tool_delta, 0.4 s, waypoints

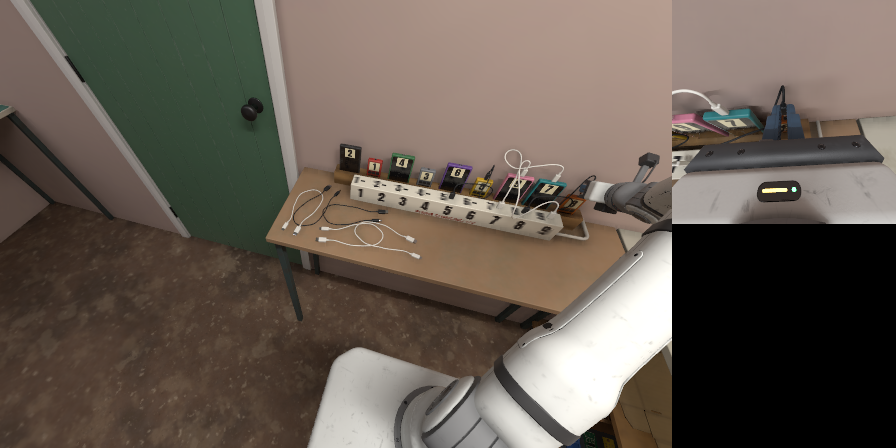R 697 549 559, 22 59 78, 96 0 -28, 8. Base. Camera 705, 0 78 62, 100 0 0

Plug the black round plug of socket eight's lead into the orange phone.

R496501502500500500498 B500500500
